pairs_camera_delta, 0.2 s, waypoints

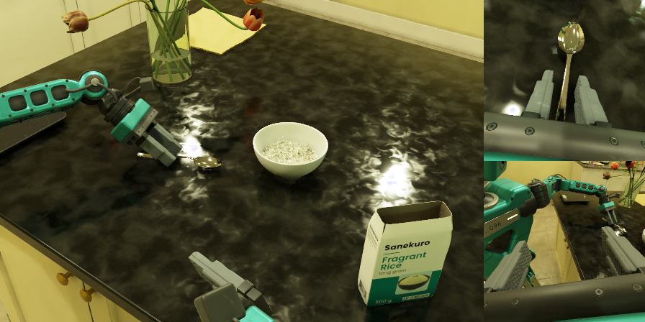R -72 132 505, -60 -27 76, 71 -61 34, 94. L -148 -16 1179, 74 63 22, -27 58 -77, 31. Camera 716, 0 -80 -60

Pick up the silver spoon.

R: position x=+0 y=+0 z=+0 | L: position x=+0 y=+1 z=+1 rotation rx=+0.1 ry=+0.0 rz=+0.1 grip=-31
